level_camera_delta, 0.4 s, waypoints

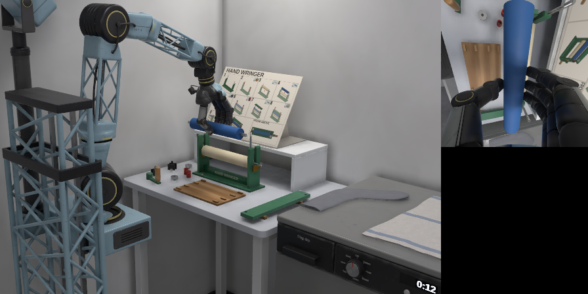R -16 515 2192, 18 97 18, 68 -26 69, 38, tips 0 -32 175, 30 29 178, 0 29 178, -30 29 178. Camera 754, 0 26 96, 100 0 0

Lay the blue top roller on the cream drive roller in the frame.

R518476528507500494485t500528490i500485495m500485495r500484495
